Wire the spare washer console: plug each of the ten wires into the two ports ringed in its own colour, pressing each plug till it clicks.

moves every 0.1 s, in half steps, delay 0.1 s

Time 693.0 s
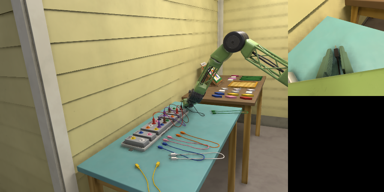C515 R574644676482557580597500522022e638514581

R500500500499500498500
R500500500499500498478
R500500500
hold
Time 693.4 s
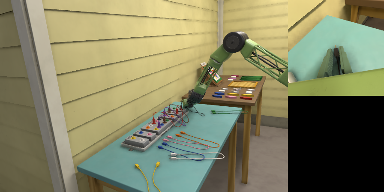C515 R574644676482558580597500522012e638514581

hold
hold
hold
hold
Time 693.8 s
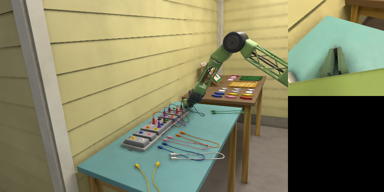C515 R574644676482558580597500522011e638514581

hold
R497472495499498503500
R492440491500494504500
R489416486495482503500
R485414484487468501500
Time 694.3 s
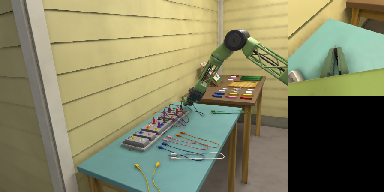C515 R572635674478557579597502526011e643506578

R483406480483458499500
R479408475483454496500
R471422466484454494500
R463434453485454491500
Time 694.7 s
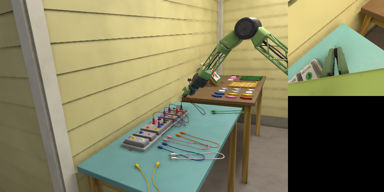C515 R568616670457566562584504553011e657492574

R451456438487452487500
R448476429487452482500
R443490422486450478500
R443496418487450473500
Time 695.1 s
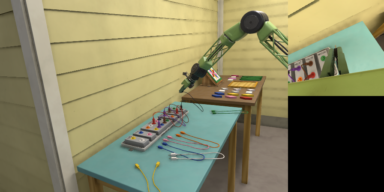C515 R558607656448576538561503579011e658488570

R439498415489450471500
R442500416491450470500
R445500417494452468500
R446500418497454466500
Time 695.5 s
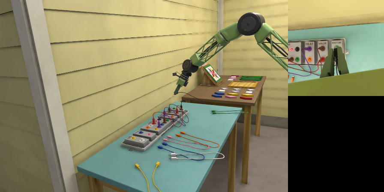C515 R545607638456589513528500596011e649493566

R446502418500454462500
R447498420501456461500
R448500422504460462500
R449500423508464460500
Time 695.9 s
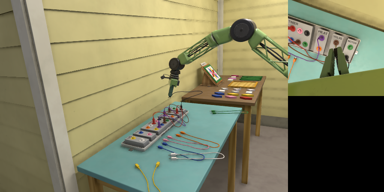C515 R533606620481598502494496600011e634502560

R450498425509466459500
R452498424512470459500
R454502427515474460500
R453508430516478459500
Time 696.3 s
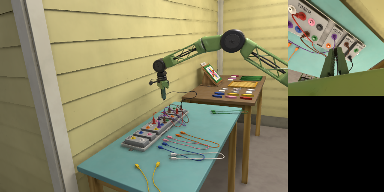C515 R523606604510599509468495595011e616517549

R461528442516482459500
R472550456516488459500
R484568475512494464500
R494580490506496472500
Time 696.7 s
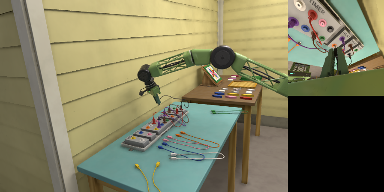C515 R515613592537590522456496590011e598540541

R501572497501498483500
R502558499499500491500
R503536501
hold
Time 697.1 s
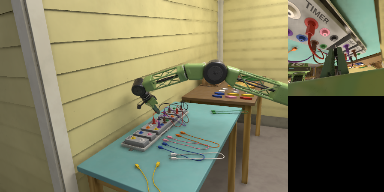C515 R515627591547585524455500589011e593551541

R500500500500500500500
hold
hold
hold
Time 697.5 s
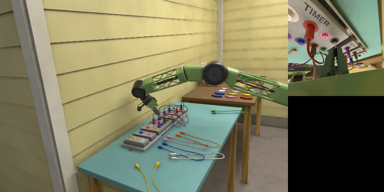C515 R515628591548585524455500589011e592552541

hold
R501506502
R503512501
R503514501
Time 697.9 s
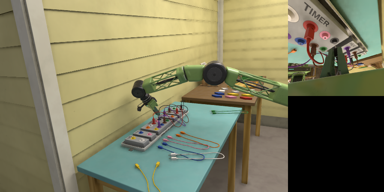C515 R515629592547585524455500589011e593552541

R500514500
R500516500
R500520500
R500522500
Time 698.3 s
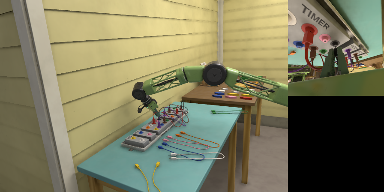C515 R515631592548585524455500589011e592553541

R500526500
R501530502
R501534502
R501534502
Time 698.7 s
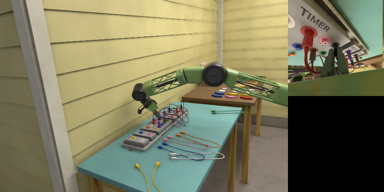C515 R515632592548584525455500589011e591554541

hold
hold
hold
R501512502
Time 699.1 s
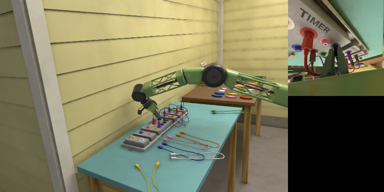C515 R515633592549584525455500589011e591555541

R501498502
R501494502
hold
hold
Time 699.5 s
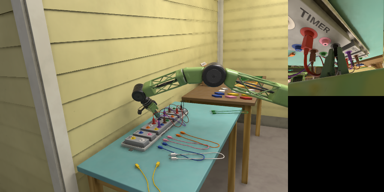C515 R515633592548584524455500589011e592554541

R500500500500500500500
hold
hold
hold
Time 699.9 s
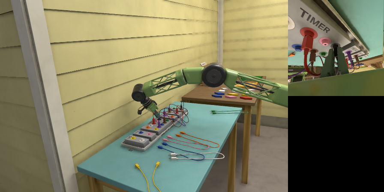C515 R515633592548584524455500589011e592554541

R500500500
hold
hold
hold
R500500500500500500511
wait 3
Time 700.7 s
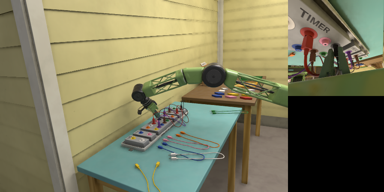C515 R515633592549584524455500589022e591554541

R497494499499500503500
R488466496501500509500
R480434491500498514500
R477410486488492522500
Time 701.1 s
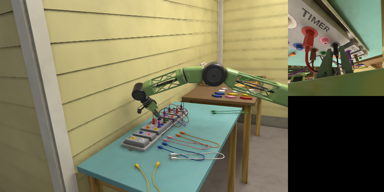C515 R513628591545586525454498589022e593549540

R485408488472488530500
R509418492459488533500
R530440495452490533500
R547466499451492531500
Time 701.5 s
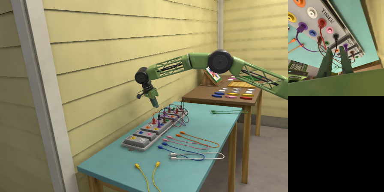C515 R513610589524597507447507584022e607527545

R558484501454496529500
R560494502459502528500
R560498502462506529500
R562498504465510531500
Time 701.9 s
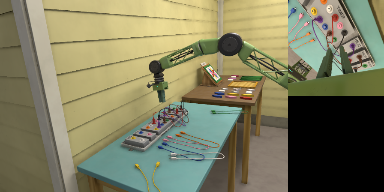C515 R525607589502597476442520579022e624510555

R563498505470514531500
R564498507473516529500
R562500508478520528500
R560500509482524528500
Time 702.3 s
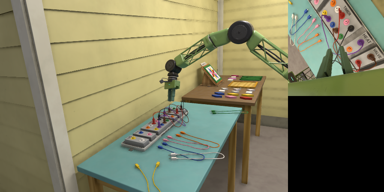C515 R538606590477588458446524580022e641496561

R562498508486526526500
R561500511490528525500
R564500511493532523500
R568498514498534520500
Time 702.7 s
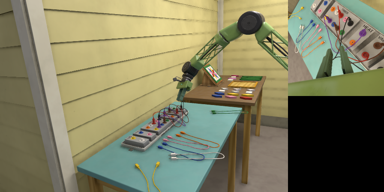C515 R551606592451576458459522588022e656485562

R572500516502538515500
R578502514508540512500
R581504515511542507500
R582504517514542500500
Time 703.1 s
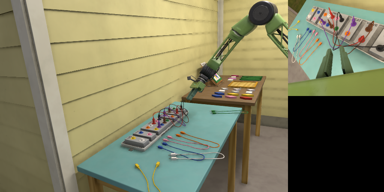C515 R568606595433571478484515597022e670474557

R582504517517540496500
R577504517515534493500
R571504514512530490500
R561504511510524489500
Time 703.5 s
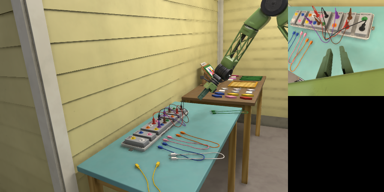C515 R586607598432573505512505599022e680466549

R550502508506516491500
R529504508503510493500
R508502502501504497500
hold
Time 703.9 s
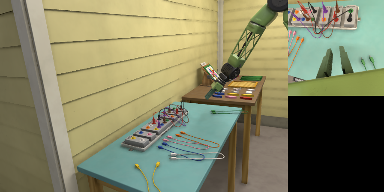C515 R595608600438577515523500597022e683464547

hold
hold
hold
B500497500
B500488500
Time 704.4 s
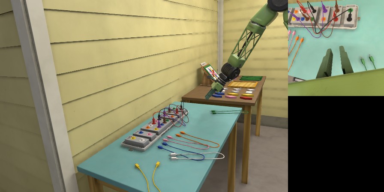C515 R595608600438577515523500597022e683464547

R501500502 B500475500
B500462499
B500452499
B500446500
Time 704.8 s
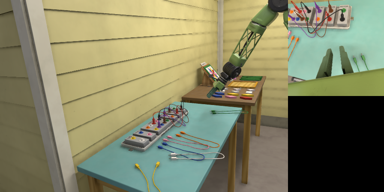C515 R603608613438577515523500597022e691464560

B500444500
B500446500
B500453500
B500463500
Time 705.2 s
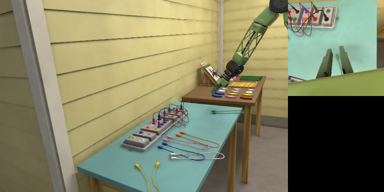C515 R616608633438577515523500597022e704464579

B500475499
B500489500
hold
hold
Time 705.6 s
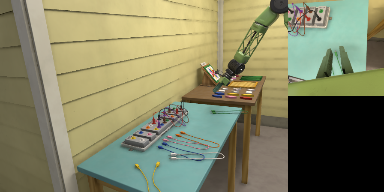C515 R620608638438577515523500597022e708464585

hold
hold
hold
R517514489498496504500
R531532478496492509500
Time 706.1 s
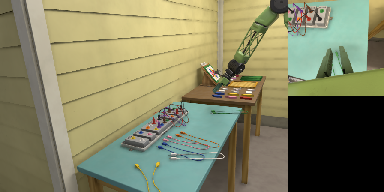C515 R620608637437576515523500597022e708464585

R528556480499490517500
R515572486501490521500
R507578496506494520500
R502568499510496515500
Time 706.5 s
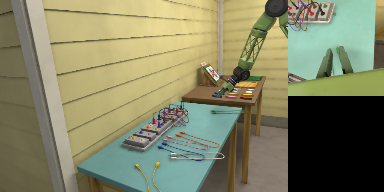C515 R625621634427568510516502599022e701473598

R500560500
R500550500
R500528500
hold
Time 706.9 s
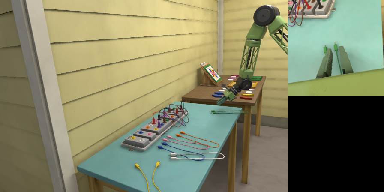C515 R625633634424564512515499599022e693481606

hold
hold
hold
hold
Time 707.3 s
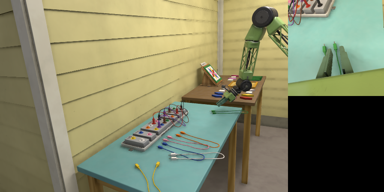C515 R625633634424564512515499599022e693481606

R482514497500498500500
R462528496
R457538496498498501500
R467536497
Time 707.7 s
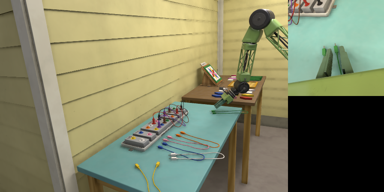C515 R619638633424564510513500599022e687486608

R479532501
R488524500499498498500
R494512499
hold
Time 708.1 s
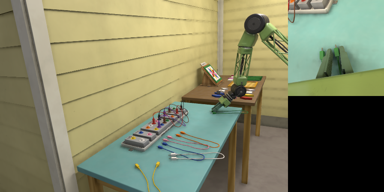C515 R616644633424564509512501599022e682490610

R500500500
R500500500500500500478
hold
hold
